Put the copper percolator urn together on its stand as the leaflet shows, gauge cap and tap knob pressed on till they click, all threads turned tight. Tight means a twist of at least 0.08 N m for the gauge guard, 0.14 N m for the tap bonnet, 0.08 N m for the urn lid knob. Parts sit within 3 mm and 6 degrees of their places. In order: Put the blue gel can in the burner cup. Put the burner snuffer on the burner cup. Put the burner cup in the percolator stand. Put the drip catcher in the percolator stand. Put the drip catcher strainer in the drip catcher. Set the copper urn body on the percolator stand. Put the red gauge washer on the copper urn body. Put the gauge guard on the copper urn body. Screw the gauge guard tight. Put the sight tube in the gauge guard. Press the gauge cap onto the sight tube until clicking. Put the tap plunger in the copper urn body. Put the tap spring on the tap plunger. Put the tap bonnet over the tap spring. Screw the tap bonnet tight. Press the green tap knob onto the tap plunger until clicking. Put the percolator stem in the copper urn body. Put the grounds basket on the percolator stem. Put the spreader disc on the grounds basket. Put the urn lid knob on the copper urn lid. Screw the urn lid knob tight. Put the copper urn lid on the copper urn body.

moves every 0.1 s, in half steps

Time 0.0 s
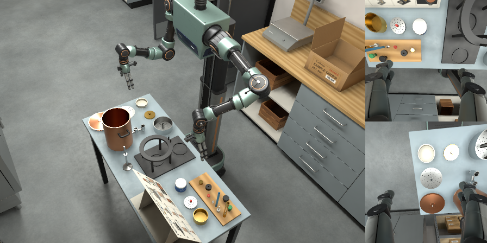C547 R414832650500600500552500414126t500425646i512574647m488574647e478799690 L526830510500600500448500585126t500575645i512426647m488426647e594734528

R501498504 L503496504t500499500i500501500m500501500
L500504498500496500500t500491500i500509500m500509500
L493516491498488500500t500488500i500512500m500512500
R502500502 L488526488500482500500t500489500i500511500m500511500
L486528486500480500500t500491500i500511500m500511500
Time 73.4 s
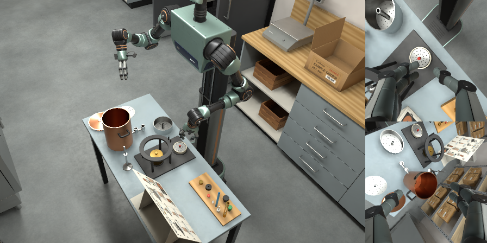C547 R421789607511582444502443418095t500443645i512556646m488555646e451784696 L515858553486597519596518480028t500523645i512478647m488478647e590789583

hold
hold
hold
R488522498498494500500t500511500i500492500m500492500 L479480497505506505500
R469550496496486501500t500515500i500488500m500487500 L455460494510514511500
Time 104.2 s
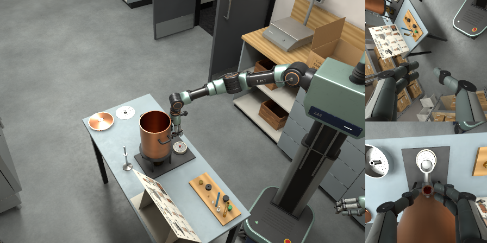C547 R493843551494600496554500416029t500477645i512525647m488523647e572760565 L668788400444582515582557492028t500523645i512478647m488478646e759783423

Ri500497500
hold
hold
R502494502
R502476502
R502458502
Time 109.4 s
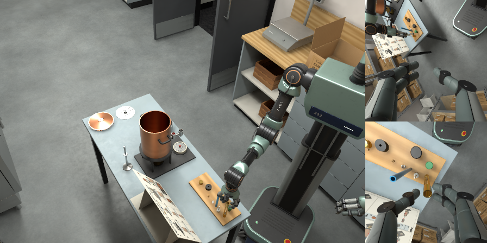C547 R564857444500600500589500454023t500480645i512520647m488520647e613793508 L668788399444582515582557492028t500523645i512478647m488478646e760783423

R502500502t500504500i500495500m500495500
Rt500504500i500495500m500495500
Rt500504500i500495500m500495500
Rt500504500i500495500m500495500
Rt500502500i500495500m500495500
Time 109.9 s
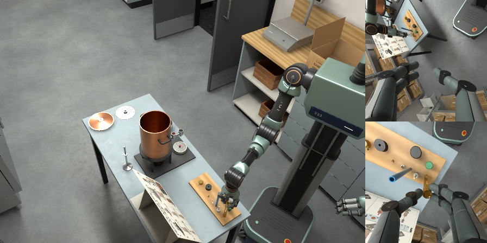C547 R564857444500600500589500454011t500485646i512513647m488513647e613793508 L668788399444582515582557492028t500523645i512478647m488478646e760783423

Rt500501500i500499500m500499500
Rt500509496i500494497m500493497
Rt500517492i500489494m500488494
Rt500522489i500484492m500484492
Rt500520490i500486494m500484493
R501494504m500484493
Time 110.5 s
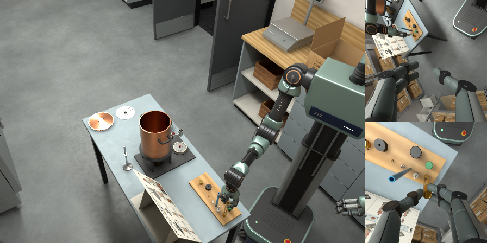C547 R564857444500600500589500454007t500487645i512510646m488512646e613793508 L668788399444582515582557492028t500523645i512478647m488478646e760783423

R501476504
R500456502
R498446502500498500500
R493444505
R472442514498498500500
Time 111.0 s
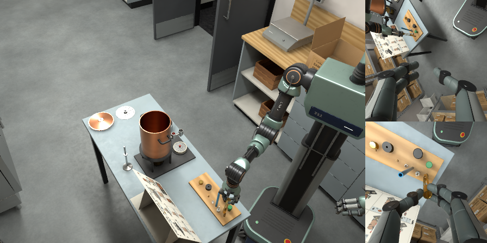C547 R564847445500600500589500455006t500488645i512510646m488512646e612793508 L668788399444582515582557492028t500523645i512478647m488478646e760783423

R449442523496496501500
R432450536498496500500
R428458547498496500500
R429464556500494500500
R432468564500494500500
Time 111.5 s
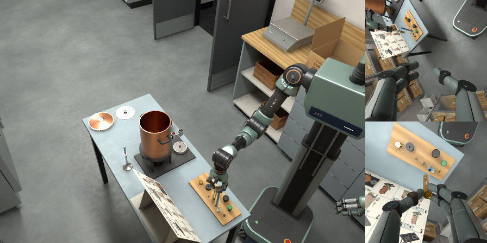C547 R546834455499600498591500458006t500488645i512510646m488512646e598789516 L668788399444582515582557492028t500523645i512478647m488478646e760783423

R439472567500496500500
R440472573502496500500
R440474575502494500500
R443476571502494498500
R452478559
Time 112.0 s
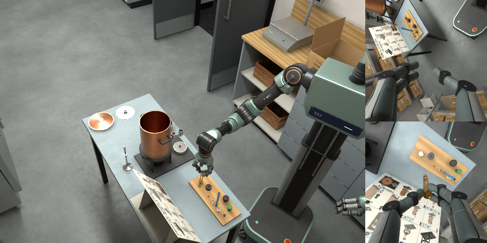C547 R530827473500600499593499463006t500488644i512510646m488512646e584782531 L668788400444582515582557492028t500523645i512478647m488478646e760783423

R466482543500498500500
R483490525
hold
hold
hold
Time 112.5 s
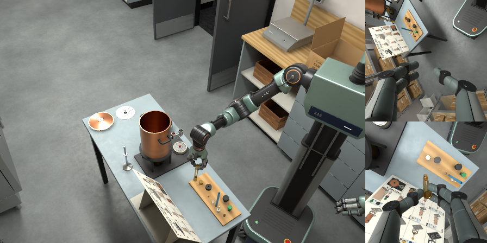C547 R525826479500600499593499464006t500488644i512510646m488512646e580780535 L668788400444582515582557492028t500523645i512478647m488478646e760783423

hold
hold
hold
R504498501
hold
hold
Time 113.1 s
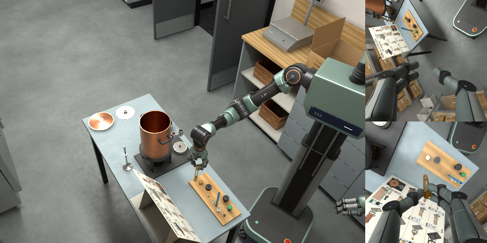C547 R525826479500600499593499464006t500488644i512510646m488512646e581780535 L668788400444582515582557492028t500523645i512478647m488478646e760783423

hold
B499500495
Rm500483492 B497501481
B494502464
B492502451
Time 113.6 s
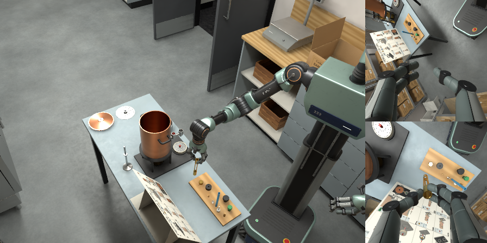C547 R525826489500600500591500458006t500488644i512510646m488512646e583780542 L662789401445582518581557487028t500523645i512478647m488478646e756783420

B492502451
B493502459
B496501477
R501496496
hold
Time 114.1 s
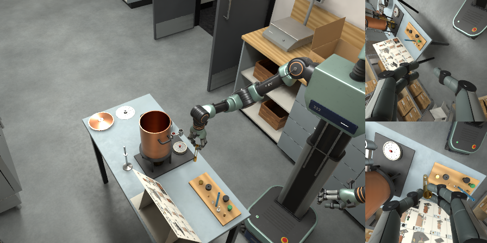C547 R525825511500600499585499448006t500488644i512510646m488512646e590780557 L652788408448582524579557478028t500523645i512478647m488478646e746783415

hold
hold
hold
R501494508
R489486522
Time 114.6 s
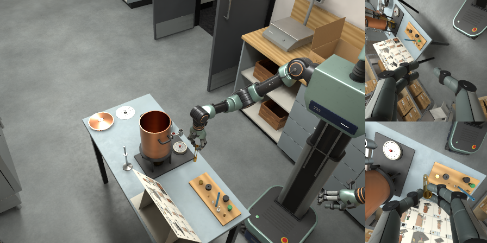C547 R525825511500600499586499448006t500488644i512510646m488512646e590780557 L652788408448582524579557478028t500523645i512478647m488478646e747783415

R475474540500498500500
R462464558500496500500
R453458569500494500500
R452456575
R452454577498496500500
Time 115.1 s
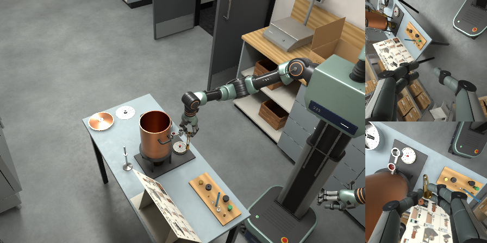C547 R513815528500600499587499451006t500488644i512510646m488512646e583770566 L652788408448582524579557478028t500523645i512478647m488478646e747783415

R450454578498494500500
R450456574500494502500
R445460570500496502500
R443466567500496502500
R447482556502494500500
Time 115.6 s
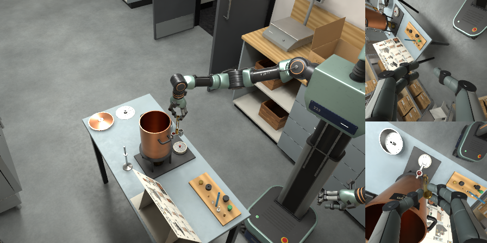C547 R498806547500600498590499456006t500488644i512510646m488512646e575758569 L652788408448582524579557478028t500523645i512478647m488478646e747783415

R459502542502494500500
R479520521
R495528507
R502518502
R504504501
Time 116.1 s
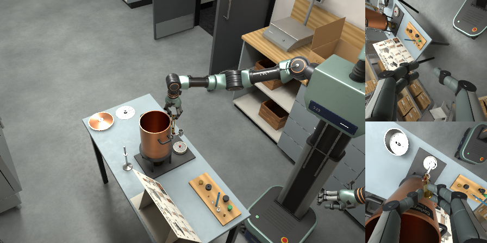C547 R493811552501600499591499457006t500488644i512510646m488512646e572755563 L652788408448582524579557478028t500523645i512478647m488478646e747783415

R504498499
hold
hold
R504500497498500498500
R505502495495500495500
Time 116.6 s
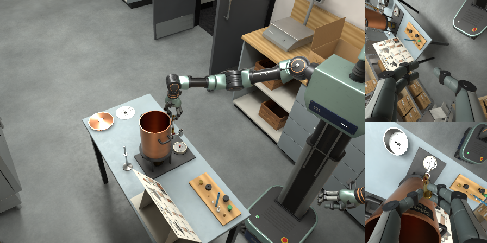C547 R493811551501600498590498457006t500488644i512510646m488512646e572755563 L652788408448582524579557478028t500523645i512478647m488478646e747783415

R506502497495500495500
hold
R504496499
hold
hold
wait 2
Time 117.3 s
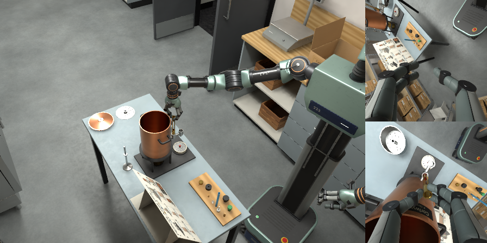C547 R493811551503600496590495458006t500488644i512510646m488512646e571753561 L652788408448582524579557478028t500523645i512478647m488478646e747783415

R506496499
hold
hold
hold
R503498504
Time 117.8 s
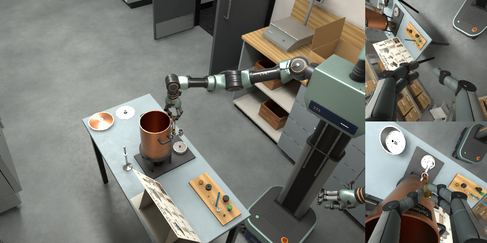C547 R493812551503600496590495458006t500488644i512510646m488512646e571754561 L652788408448582524579557478028t500523645i512478647m488478646e747783415

R503500504
Ri500488495m500482491
hold
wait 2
R504498501
hold
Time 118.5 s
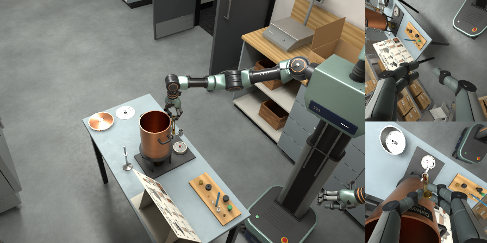C547 R493812551503600496590495458006t500488644i512510646m488512646e571754561 L652788408448582524579557478028t500523645i512478647m488478646e747783415

R504500501
R504502501
hold
R504502499
R504504499
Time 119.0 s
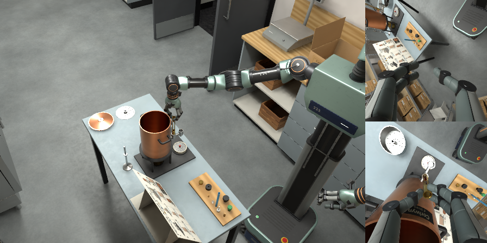C547 R493813551503600496590495458006t500488644i512510646m488512646e571754561 L652788408448582524579557478028t500523645i512478647m488478646e747783415

R504504499
hold
hold
R504496501
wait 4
R504496501502534500500
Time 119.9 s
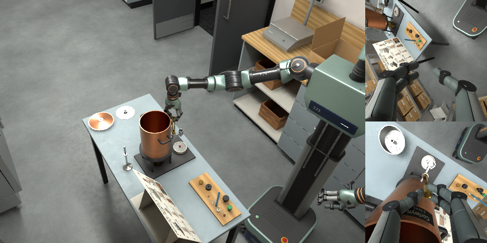C547 R493814551503600496590495458006t500488644i512510646m488512646e571754561 L652788408448582524579557478028t500523645i512478647m488478646e747783415

R507496503502566498500t500516493i500490496m500484493
R506496501502578498500t500514494i500492497m500486494
R504498501502582498500t500512495i500493498m500487494
R504498501502582498500m500488495
R504498501502570498500t500508497i500495498m500491496
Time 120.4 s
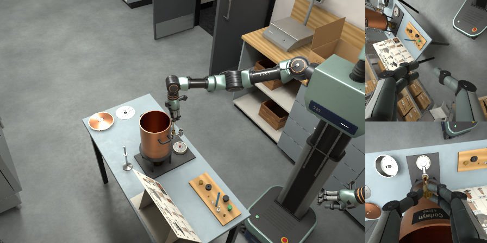C547 R494814551503600496542495410007t500487645i512511646m488512646e572754562 L652788408448582524579557478028t500523645i512478647m488478646e747783415

R504498501502516498500t500503499i500498499m500496499
R502498500498454500500t500499500i500500499m500501500
R502498500496424503500t500498500i500502500m500502500
R504498501497418505500t500497500i500503500m500503500
R504498501499418504500
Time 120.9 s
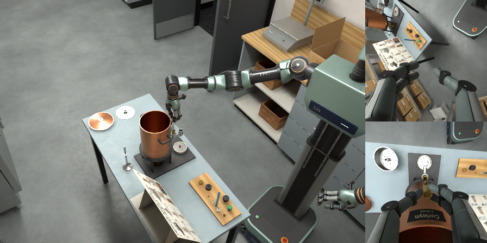C547 R494814551503600496569495428012t500485645i512514647m488515647e571754561 L652788408448582524579557478028t500523645i512478647m488478646e747783415

R504496501499428504500t500501500i500499500m500499500
R504496499500484500500t500505499i500495499m500495499
R504498499502546498500t500509497i500492498m500492498
R504498499502576498500t500508497m500492497
R504498501502582498500t500506498i500497499m500494498
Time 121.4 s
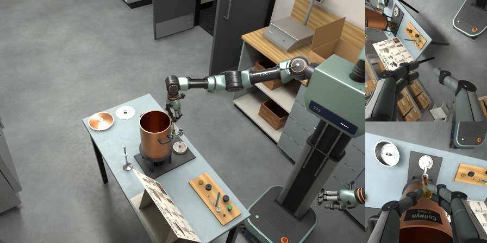C547 R494814551503600496567495426008t500486645i512510646m488514647e571754561 L652788408448582524579557478028t500523645i512478647m488478646e747783415

R502496502502582498500t500506498m500493498
R502496500502570498500t500505498m500495498
R502496500502514500500t500501499i500499499m500498499
R502498500498454502500t500499500i500500499m500501500
R502498500496426503500t500498500i500502500m500502500
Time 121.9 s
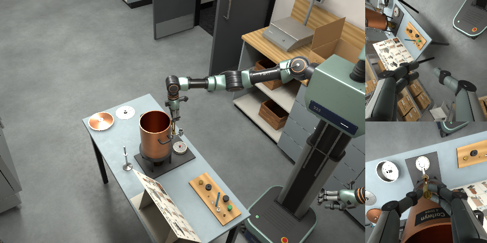C547 R494814551503600496544495410010t500486645i512511646m488514647e571754561 L652788408448582524579557478028t500523645i512478647m488478646e747783415

R502496502497416505500t500498500i500502500m500503500
R504496501499416504500t500498500
R504498501498432502500t500499501i500501501m500495500
R504498499500486500500t500499501m500495500
R504498499502546498500m500495500
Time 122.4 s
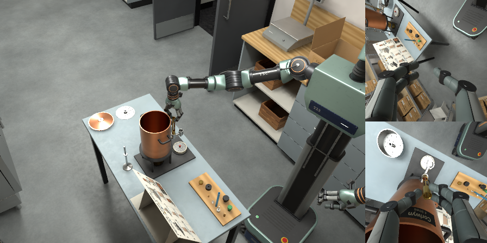C547 R494814551503600496585495448014t500483645i512514647m488514647e571754561 L652788408448582524579557478028t500523645i512478647m488478646e747783415

R504498501502578498500t500502499i500498499m500499499
R502496502502584498500t500507498i500495498m500496498
R502496502504582497500t500511496i500492497m500493497
R502498502504568497500m500493497
R504498499500514500500t500505498i500497499m500495498
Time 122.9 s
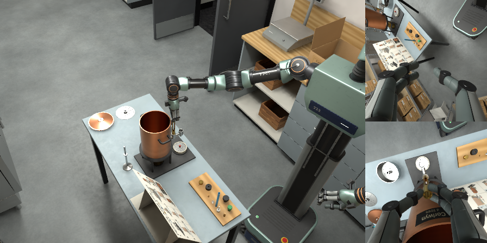C547 R494814551503600496531496405008t500487644i512511646m488514646e571754561 L652788408448582524579557478028t500523645i512478647m488478646e747783415

R504496499498456502500t500499500i500502500m500500499
R502496502496424503500t500495501i500505501m500503500
R502498502496418503500t500495501i500506501m500504500
R504498499499418504500
R506498499499430504500t500504500i500496500m500501500
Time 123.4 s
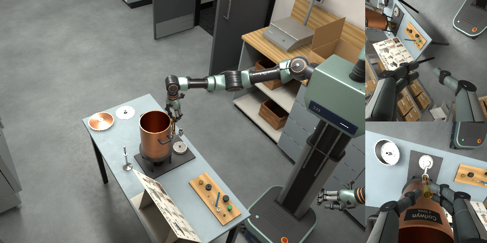C547 R493814551503600496579495439017t500482645i512517647m488517646e571754561 L652788408448582524579557478028t500523645i512478647m488478646e747783415

R504496501500486500500t500505500i500495500
R504496501502546498500t500505500
R504498499502576498500t500505500i500495500
R504498499502582498500t500500499i500495500
R504496499502580498500i500495500
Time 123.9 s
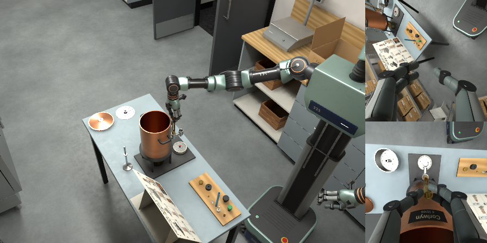C547 R494814552503600496555495417010t500487646i512511647m488517646e571754562 L652788408448582524579557478028t500523645i512478647m488478646e747783415

R504496499502570498500t500495499i500506499
R502498500500516500500t500495500i500509499
R500498500498454502500t500496500i500511499
R502498500498424502500t500499500i500506500
R504498499498418502500i500501500
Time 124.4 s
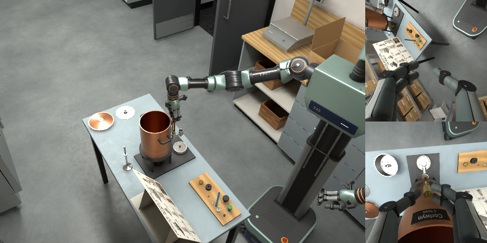C547 R494814551503600496558495419020t500481645i512519646m488517646e571754561 L652788408448582524579557478028t500523645i512478647m488478646e747783415

R504496501497420505500
R504496501497430505500t500503500i500497500m500496500
R504496501500484500500t500504500i500496500
R504498499502546498500t500504500m500496500
R502498500502576498500t500504500i500496500m500501500
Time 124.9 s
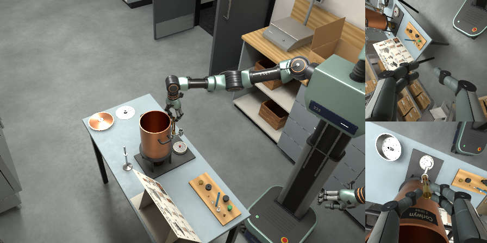C547 R494814551503600496578495438013t500485645i512516646m488515647e571754561 L652788408448582524579557478028t500523645i512478647m488478646e747783415

R502498502504584497500t500499500i500496500
R504498501504584497500i500496500
R504498499502570498500t500496500i500503500m500501500
R504496501500514500500i500505500
R502496500498454502500i500507500
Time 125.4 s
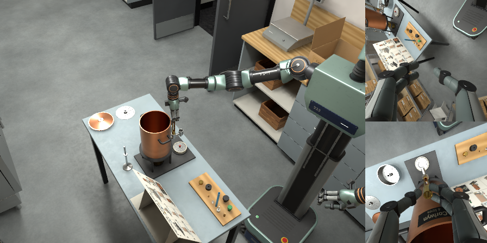C547 R494814552503600496533495406016t500482645i512515646m488516647e571754561 L652788408448582524579557478028t500523645i512478647m488478646e747783415

R502498500498424502500i500504500
R504498499496416503500i500501500
R504498501496418503500i500499500
R504496501499432504500t500504500i500497500m500496500
R504496499500486502500t500505500i500496500m500495500
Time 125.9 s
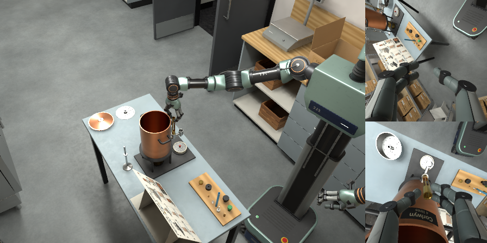C547 R494814551503600496586495450017t500482645i512517646m488516647e571754561 L652788408448582524579557478028t500523645i512478647m488478646e747783415

R504498501502546498500t500505500i500496500m500495500
R504498501502578498500t500505500i500496500m500499500
R502498500504584497500t500499500i500496500
R504498501504582497500i500496500
R504498499502570498500t500499499i500499500m500499499
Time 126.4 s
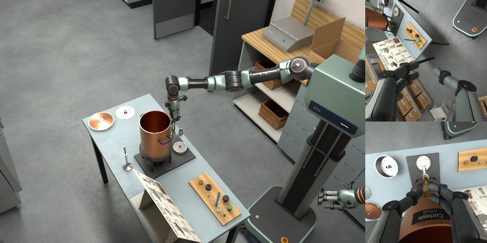C547 R494814551503600497542496409012t500485646i512512646m488515647e571754561 L652788408448582524579557478028t500523645i512478647m488478646e747783415

R504496501500514500500t500501500i500501500m500501500
R502496502498454502500t500501500i500503500
R502498502496424503500t500499501i500504500m500502501
R502498500496418503500t500497500i500505500m500504500
R504498499496418503500
